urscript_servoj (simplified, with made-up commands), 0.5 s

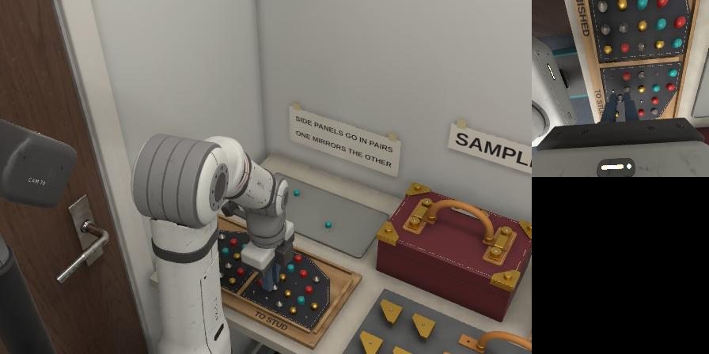R joints -12 1 139 0 40 -76, 365 64 861, 0 0 -100, 100 -4 0, 13. Torso joints 373. Camera -344 -394 1849, 64 41 -65, 50 -86 -5
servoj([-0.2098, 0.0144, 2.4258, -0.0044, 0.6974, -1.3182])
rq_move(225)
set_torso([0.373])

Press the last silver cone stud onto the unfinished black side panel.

servoj([-0.2260, -0.0077, 2.4640, -0.0008, 0.6855, -1.3048])
rq_move(255)
